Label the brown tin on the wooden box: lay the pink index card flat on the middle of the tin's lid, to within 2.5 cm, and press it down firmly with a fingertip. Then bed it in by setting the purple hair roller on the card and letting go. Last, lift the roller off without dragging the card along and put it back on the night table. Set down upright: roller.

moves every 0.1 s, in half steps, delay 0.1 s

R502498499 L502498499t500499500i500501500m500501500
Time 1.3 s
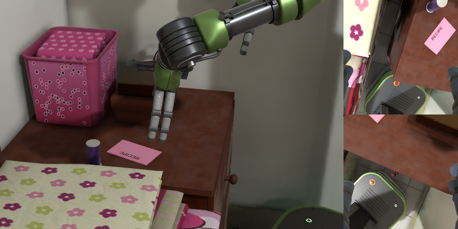C527 R540627615463592490471499596126t500425646i512574647m488574647e638557623 L490636527480596518497481598126t500575645i512426647m488426647e577557531

L497508518499506502500t500491500i500509500m500509500
L489524543496516507500t500488500i500512500m500512500
L479542571491528513500t500489500i500511500m500511500
L472554591490536515500t500489500i500511500m500511500
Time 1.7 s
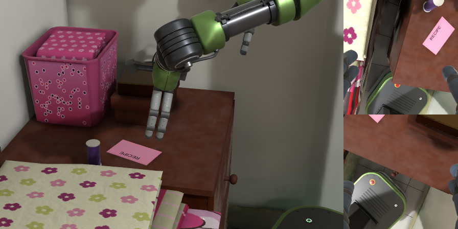C527 R540626615463592490471499596126t500425646i512574647m488574647e638557623 L490638529479596518501482598116t500567646i512434647m488434647e577557531

R502500501 L468560603489540518500t500489500i500511500m500511500
L467562608489540518500t500498500i500501500m500501500
L465562610487542520500t500489501i500508501m500508501
L465562610487542518500t500498500i500500499m500500499
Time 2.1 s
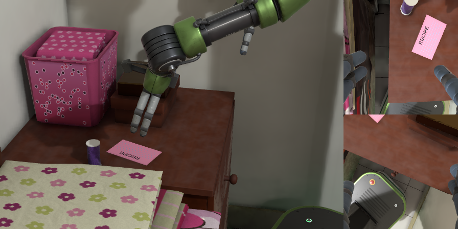C527 R540627615463592490471499596126t500425646i512574647m488574647e638557623 L483649549473595517528491596094t500556646i512445647m488445647e570557530

L471556600487538518500t500490500i500508500m500508500
L475548584490532515500t500500499i500501499m500501499
L483532557493522510500t500494499i500505500m500505500
L492514529t500503500i500499500m500499500
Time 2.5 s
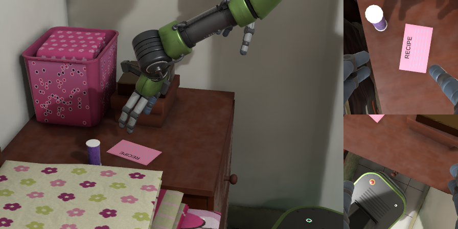C527 R540627615463592490471499596126t500425646i512574647m488574647e639557623 L477659566467593516549503587082t500549646i512450647m488450647e557555532

Lt500503500
hold
L502498499
hold
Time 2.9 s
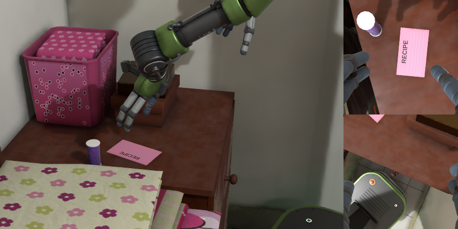C527 R540627615463592490471499596126t500425646i512574647m488574647e639557622 L477660568466593516551504586084t500551646i512450647m488450647e554554534

hold
R500498500 Le504506499
Re502512499 Le510514499
Re504520499 Le518524497
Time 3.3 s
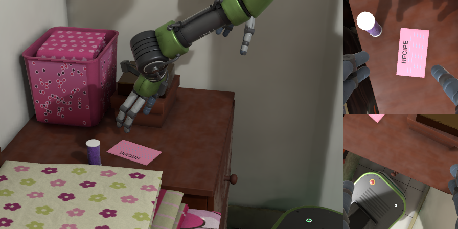C527 R540627615463592490471499596126t500425646i512574647m488574647e639557622 L476661568466593516551504586085t500551646i512450647m488450647e553554534

R504498499e506526498 Le522532498
Re506532498 L502496499e526538497
Re506538498 Le528542496
Re504542499 Le530548495
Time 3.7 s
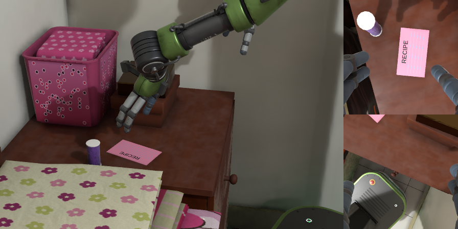C527 R540626615463592490471499596126t500425646i512574647m488574647e639561622 L476660568466593516551504586085t500551646i512450647m488450647e557559533

R502498499e504546499 Le528552496
Re502550499 Le528554496
Re502550499 Le526554497
Re500550500 Le524554497
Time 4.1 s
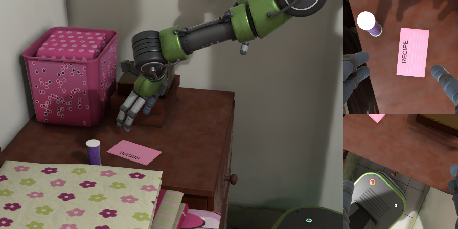C527 R540626615463592490471499596126t500425646i512574647m488574647e640569622 L476660568466593516551504586085t500551646i512450647m488450647e562568532

Re498550501 Le522552496
Re498550501 Le518552497
Re496550501 Le518552497
Re494550502 Le516552497
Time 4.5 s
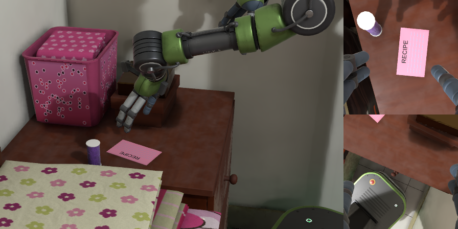C527 R540626615463592490471499596126t500425646i512574647m488574647e640578622 L476660568466593516551504586085t500551646i512450647m488450647e566578532

Re494550502 Le514552498
Re494546502 L502500501e510546499
Re494538502 Le508538500
R500500500e494530502 Le506530498
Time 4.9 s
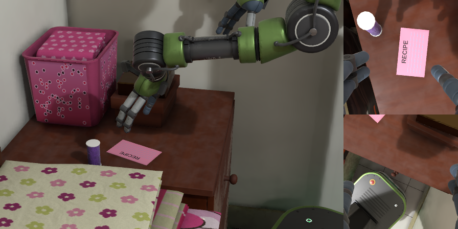C527 R540626615463592490471499596126t500425646i512574647m488574647e640587622 L477660568466593516551504586085t500551646i512450647m488450647e569587531

Re494524502 Le504524499
R502502499
hold
hold
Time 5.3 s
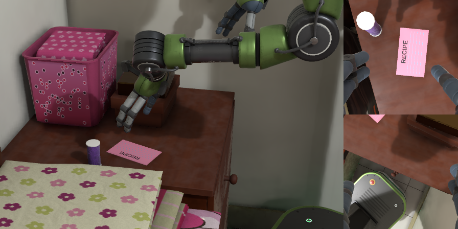C527 R540626615463592490471499596126t500425646i512574647m488574647e639591622 L477660568466593516551504586085t500551646i512450647m488450647e570591531

hold
L497520511496500493500
L491542526492500486500
L485566542488500479500
L484580546486500473500
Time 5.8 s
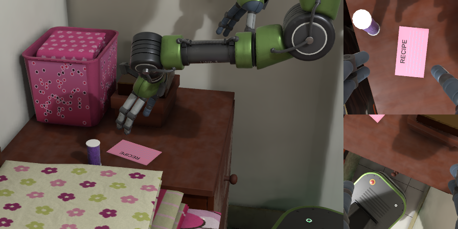C527 R540626614463592490471499596126t500425646i512574647m488574647e639591622 L476662569468594515551504586085t500551646i512450647m488450647e567591532

L486582544485500471500
L489574534485500469500
L492564521485500471500
L497552511488500472500
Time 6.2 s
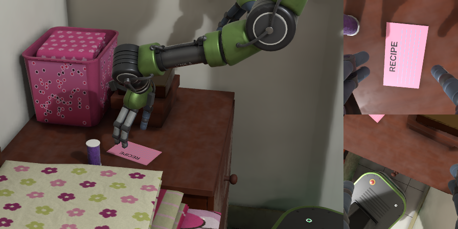C527 R540627615463592490471499596126t500425646i512574647m488574647e639591622 L473678577486599505552503585085t500551646i512450647m488450647e548587538

L501532504491500482500e422468527
Le462486513
L504504499
hold
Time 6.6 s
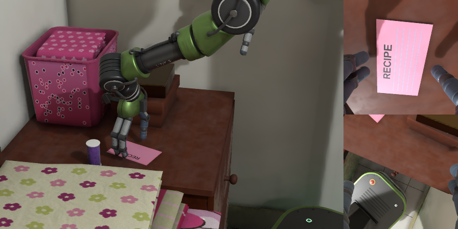C527 R540627615463592490471499596126t500425646i512574647m488574647e639592622 L473685579499600499552502585085t500551646i512450647m488450647e534581543

hold
hold
L502502499
L504506499
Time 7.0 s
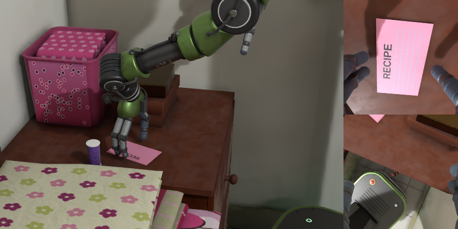C527 R540627614463592490471499596126t500425646i512574647m488574647e639592622 L473685579499600499552502585085t500551646i512450647m488450647e533581543

L504508499
L504510499
L502510499
L502510499
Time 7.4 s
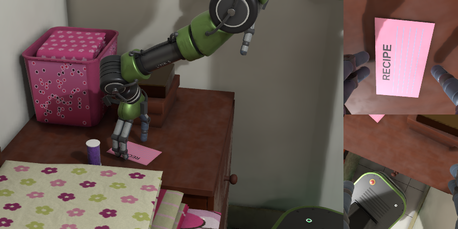C527 R540627615463592490471499596126t500425646i512574647m488574647e639592622 L473687578499600499552502585085t500551646i512450647m488450647e532581543

L500510500
L502510499
L502510499
L502498499
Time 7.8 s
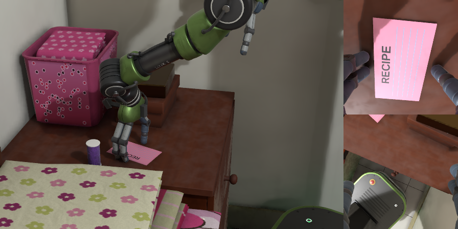C527 R540626615463592490471499596126t500425646i512574647m488574647e639592622 L473689578499600499552501585085t500551646i512450647m488450647e530579544

hold
hold
hold
hold
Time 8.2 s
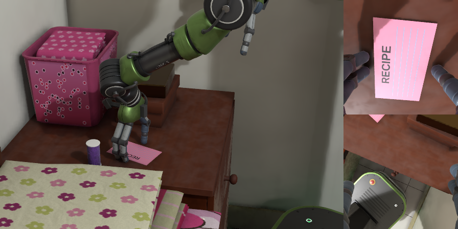C527 R540627615463592489471499596126t500425646i512574647m488574647e639592622 L473688578499600499552501585085t500552646i512450647m488449647e530579544

hold
Lt500492500i500508500m500508500
Lt500488500i500511500m500512500
Lt500488500i500511500m500512500
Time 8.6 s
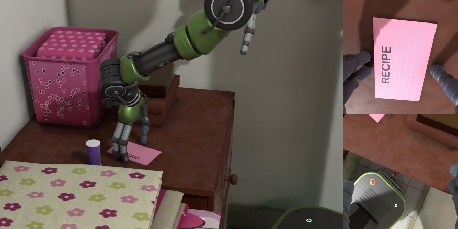C527 R540627615463592490471499596126t500425646i512574647m488574647e639592622 L473688578499600499552501585078t500548646i512453647m488453647e530579544

Lt500488500i500512500m500512500
Lt500499500i500501500m500501500
Lt500489498i500508499m500508499
Lt500479495i500515497m500516497
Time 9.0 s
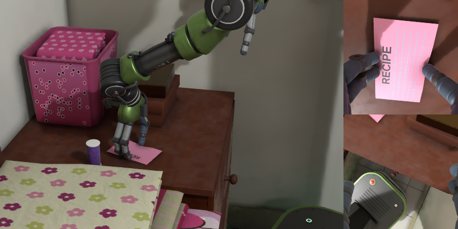C527 R540627615463592490471499596126t500425646i512574647m488574647e639592622 L473688578499600499552501585058t500539646i512463647m488464647e530579544

L502500499500500500500t500473493i500521496m500521496
Lt500479494i500517496m500517496
Lt500485497i500515497m500515497
L502502499t500495501i500507500m500508500
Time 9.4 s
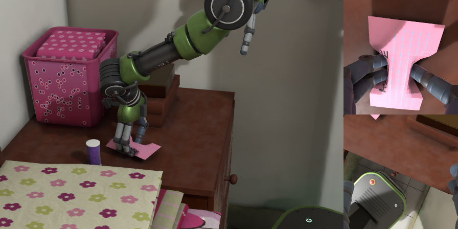C527 R540627615463592490471499596126t500425646i512574647m488574647e639592622 L473688578499600499552501585022t500517640i512479644m488478644e530579544

L500500500t500501503i500502501m500503501
Lt500502502
Lt500501502i500500501m500501501
Lt500501501i500499501
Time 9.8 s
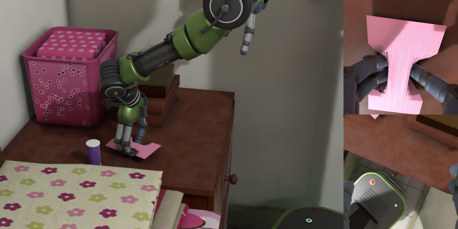C527 R540627615463592490471499596126t500425646i512574647m488574647e639592622 L473689578499600499552501585020t500518643i512481645m488481645e529579544

Lt500502501i500499501m500500501
Li500500501
hold
L502492499t500497500i500502500m500502500
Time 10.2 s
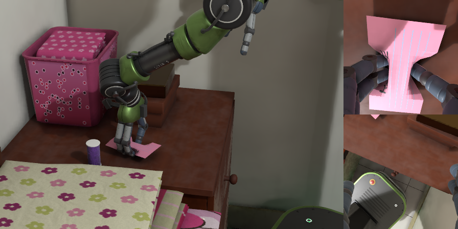C527 R540627615463592490471499596126t500425646i512574647m488574647e639592622 L473689578499600499552501585023t500520644i512480646m488480646e529579544

L504476499501500502500t500496499i500503499m500503499
L504452499504500507500
L506428498506500515500m500504499
L506408500511500522500t500498500m500503500
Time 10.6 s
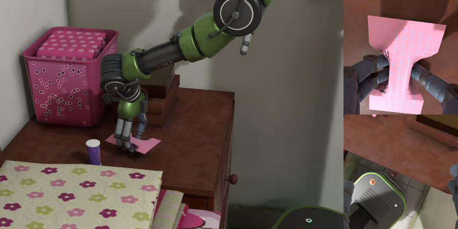C527 R540627615463592489471499596126t500425646i512574647m488574647e639592622 L473684578497600500552501585021t500519644i512481646m488481646e535582542

L508392506512500528500i500501500m500502500
L510386520515498529500t500499500
L512394549512492521500
L514408575512486513500t500499500i500501500m500501500
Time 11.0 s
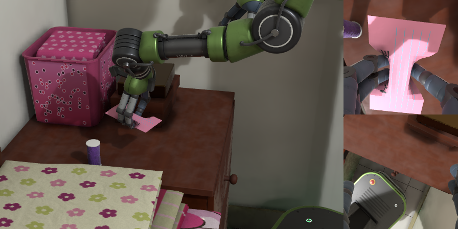C527 R540627614463592490471499596126t500425646i512574647m488574647e639592622 L474665580481598508551503586022t500519645i512481646m488481647e554589537

L514426600510480505500t500500501
L515442610511480501500i500500501
L518452618510480499500
L518460620511480501500t500499499
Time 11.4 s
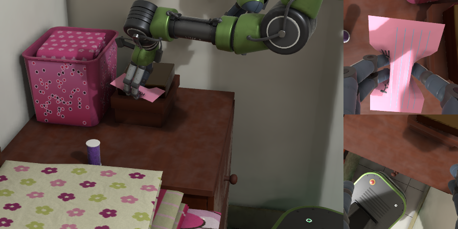C527 R540627615463592490471499596126t500425646i512574647m488574647e639592622 L476654595477597510542501591024t500521646i512480647m488480647e559590538

L521466621511480501500i500501499m500501499
L521472621510478499500
L519478622510478499500
L518486620508480498500
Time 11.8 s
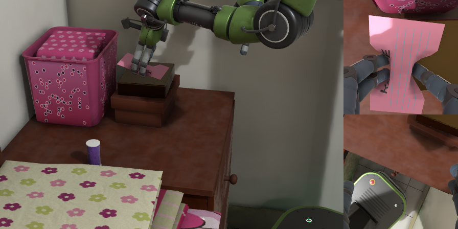C527 R540627615463592490471499596126t500425646i512574647m488574647e639592622 L479648616475596513530495595025t500522645i512480647m488479647e558589543

L517502608503482495500t500496499i500502500m500503500
L512518586495486489500t500495499
L507538552484492482500
L503544524479496479500t500497499m500503499
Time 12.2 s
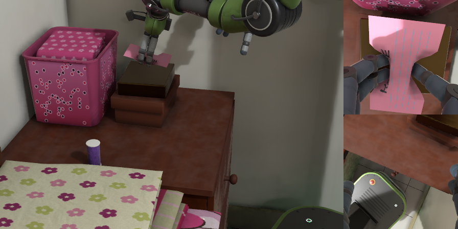C527 R540627615463592490471499596126t500425646i512574647m488574647e639592622 L482649637478597510518494598023t500520645i512480647m488480647e553586552

L500532506
L502514499491500492500t500499499m500502499
hold
Lt500500501m500501500
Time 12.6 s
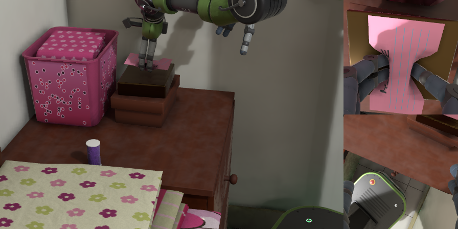C527 R540627615463592489471499596126t500425646i512574647m488574647e639592622 L482654639487599501517501599023t500520645i512480647m488480647e546582560

Li500501500
Lt500499500
hold
L499498498
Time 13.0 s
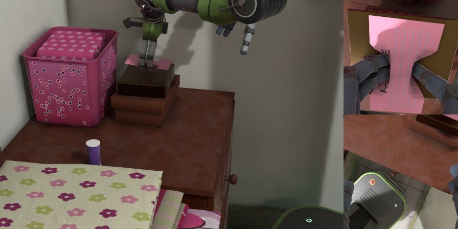C527 R540627615463592489471499596126t500425646i512574647m488574647e639592622 L482654639487599501517502599025t500522646i512480647m488480647e546582560

hold
Lt500499500
hold
hold
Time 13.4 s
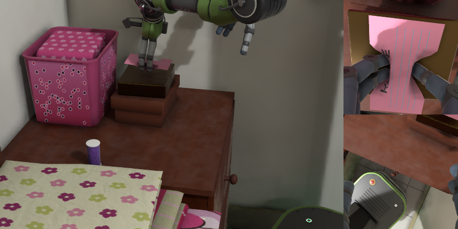C527 R540627615463592489471499596126t500425646i512574647m488574647e639592622 L482654639487599501517502599025t500522646i512480647m488479647e546582560

Li500501499
L502502499
L502508499
L502510499i500501500
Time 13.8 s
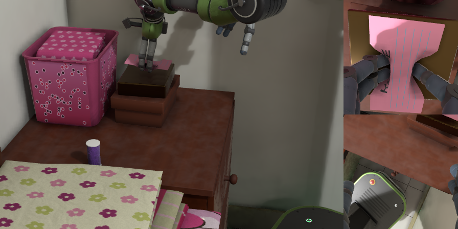C527 R540627615463592489471499596126t500425646i512574647m488574647e639592622 L482654639487599501517502599025t500522646i512480647m488479647e546582560

L502512499
L502512499
L502512499
L501512498
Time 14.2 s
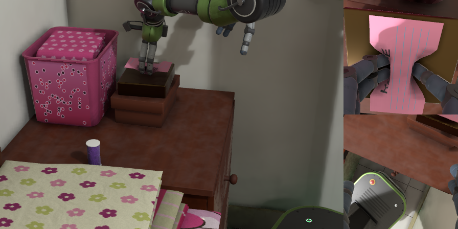C527 R540627615463592489471499596126t500425646i512574647m488574647e639592622 L482657639487599501517502599026t500522646i512479647m488479647e545582561

L502498499
hold
hold
hold
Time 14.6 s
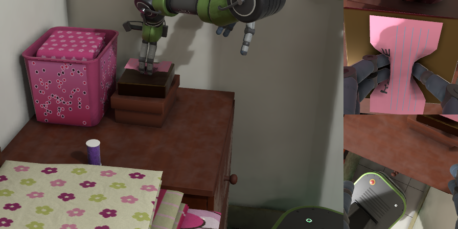C527 R540627615463592489471499596126t500425646i512574647m488574647e639592622 L482657639487599501517502599026t500522646i512479647m488479647e545582561

L501498498
hold
Li500501500m500501500
Lt500499500i500501500m500501500
L502496499t500501500i500499500m500499500
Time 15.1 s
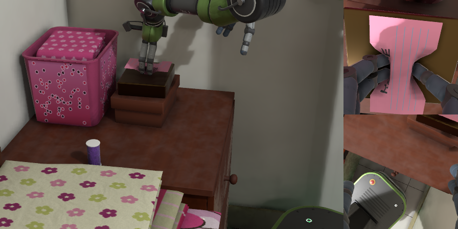C527 R540627615463592489471499596126t500425646i512574647m488574647e639592622 L482656639487599501517502599026t500522646i512479647m488479647e545582561

Lt500503500i500497500m500497500
Lt500504500i500496500m500496500
Lt500505500i500495500m500495500
Lt500512499i500487499m500487499
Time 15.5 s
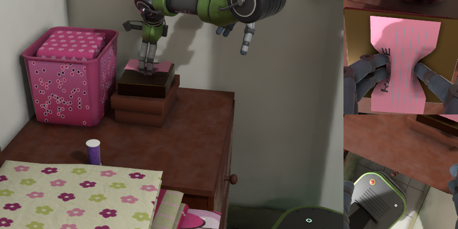C527 R540627615463592489471499596126t500425646i512574647m488574647e639592622 L482656639487599501517502599035t500527646i512475647m488474648e545582561

L499498498t500521498i500477498m500478498
Lt500526497i500476498m500473497
Lt500514499i500486499m500484498
L502498499t500503500i500496500m500496500
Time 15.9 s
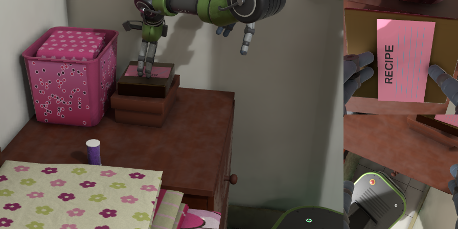C527 R540627615463592489471499596126t500425646i512574647m488574647e639592622 L482656638487599501517502599082t500551645i512453646m488451646e545582561

Lt500497501m500503501
hold
hold
L502498499
hold
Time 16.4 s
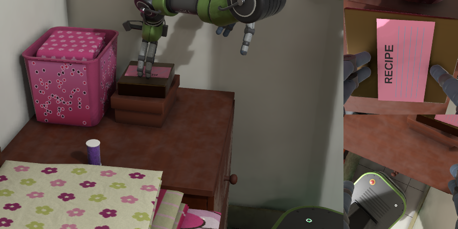C527 R540627615463592489471499596126t500425646i512574647m488574647e639592622 L482656639487599501517502599081t500550645i512452646m488451646e545582560

hold
L509478508507516508500
L516460520513534517500
L529460542518552526500
L535476556519560530500
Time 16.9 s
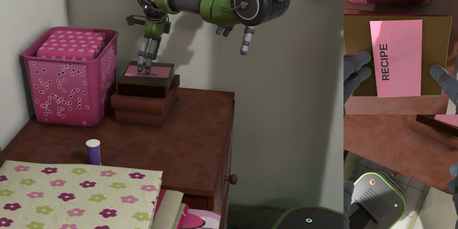C527 R540627615463592489471499596126t500425646i512574647m488574647e639592622 L483652641481598507529498596081t500549645i512452646m488451646e547583559

L532502553517554528500
L523522537512540521500
L511530518508524512500
L506528507
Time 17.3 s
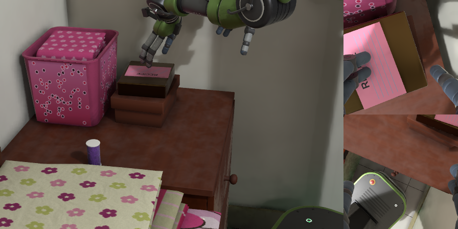C527 R540627615463592489471499596126t500425646i512574647m488574647e639592622 L488653650471593523556497583081t500549645i512452646m488452646e550584559

L502522501
L501520498501500502500
L503518497
Lm500501501
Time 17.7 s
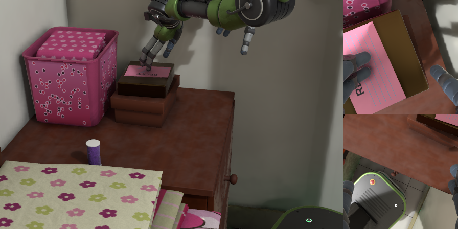C527 R540626614463592490471499596126t500425646i512574647m488574647e639592622 L488655651469592525559498581081t500549645i512452646m488451645e550583559

hold
Lm500502502
hold
hold
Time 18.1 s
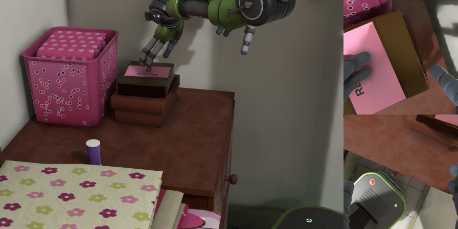C527 R540627615463592489471499596126t500425646i512574647m488574647e639592622 L488656651468592524559499581081t500549645i512452646m488451645e550583560

hold
L503502495m500503503
L502486493
L499460488
L493436477503498497500
L482440445502494499500m500500499
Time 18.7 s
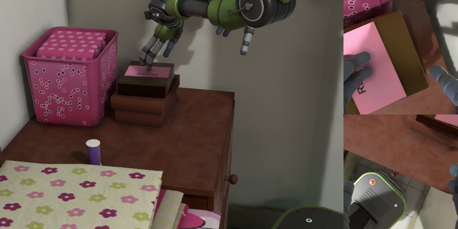C527 R540627615463592489471499596126t500425646i512574647m488574647e639592622 L488655650469592524559499581080t500549645i512452646m488453648e550584559

L469462409500488500500m500499498
L460488383498484501500
L455498375498484501500
L455504374498484501500m500499500
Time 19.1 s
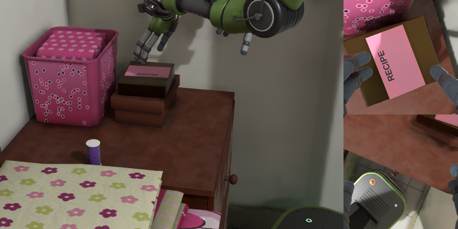C527 R540626615463592489471499596126t500425646i512574647m488574647e639592622 L483646637468592523554498584080t500549645i512452646m488453647e554587550

L457508375499484502500
L457510375499484502500
L457514375499484502500
L456516377499484502500
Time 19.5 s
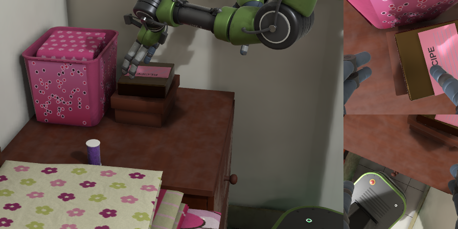C527 R540627615463592489471499596126t500425646i512574647m488574647e639592622 L475647615465592519546499589080t500549645i512452646m488452647e559590541

L456520377499484502500
L456524377499486502500
L458528377499486502500
L459530379499484502500
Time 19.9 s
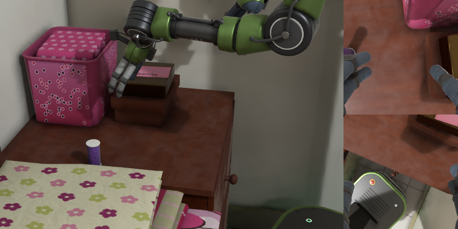C527 R540627615463592489471499596126t500425646i512574647m488574647e639592622 L467650593463591516538499593080t500549645i512452646m488452647e561591536

L459530379499484502500
L458534383499484502500
L458540391499486504500
L466550425499490502500
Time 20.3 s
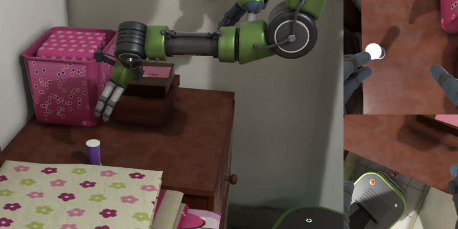C527 R540627615463592489471499596126t500425646i512574647m488574647e639592622 L459656571461591513529499596080t500549645i512452646m488452647e560590533

L475556457
L487542485
hold
hold
